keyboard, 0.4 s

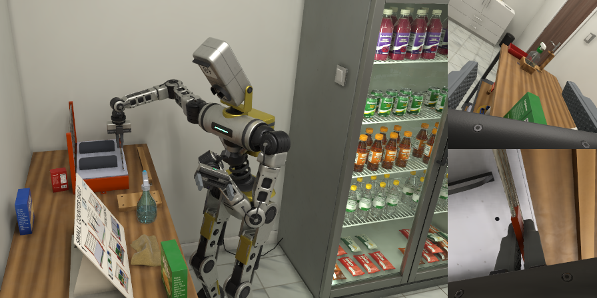R -471 874 1924, 0 100 0, 96 0 28, 6. L 5 716 1235, 16 6 -99, -90 -39 -17, 104. Base. Camera 1849, 2 41 91, 100 -4 0

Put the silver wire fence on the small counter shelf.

R> d1 f18 x5
